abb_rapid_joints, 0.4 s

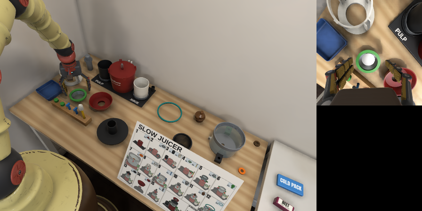R joints -25 30 36 81 0 33 -14, 571 252 60, -1 0 -100, 63 -78 0, 106. Torso joints 252. Base. Camera 8 -369 904, 61 17 -78, 37 -92 9
MoveAbsJ [-24.9,30.3,36.4,80.5,0.1,33.0,-13.8], vmax, fine, tool0;
g_MoveTo 105.8;
Set_torso [251.9];
Set_base [0.0,0.0,0.0];

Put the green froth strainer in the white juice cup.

MoveAbsJ [-25.1,31.0,36.9,80.4,0.1,31.9,-13.7], vmax, fine, tool0;
Set_base [0.2,0.1,0.0];
